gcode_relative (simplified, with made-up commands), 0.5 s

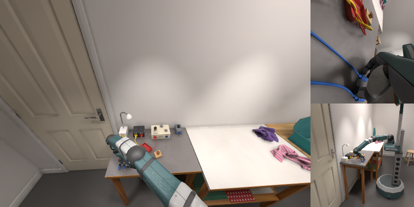R 437 372 -1, -42 15 -90, -26 -96 -3, 7, tips 17 31 106, 18 63 107, 6 43 74. Base. Camera 29 167 827, 84 -5 -54, -6 -100 0

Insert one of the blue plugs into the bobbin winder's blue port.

G91 G1 X0.4 Y0.0 Z0.5 A0.0 B0.0 C0.0 S3.6
M100 (thumb) 0.0 -1.3 0.1
M100 (index) 0.2 -1.6 -0.3
M100 (middle) 0.0 0.0 -1.1
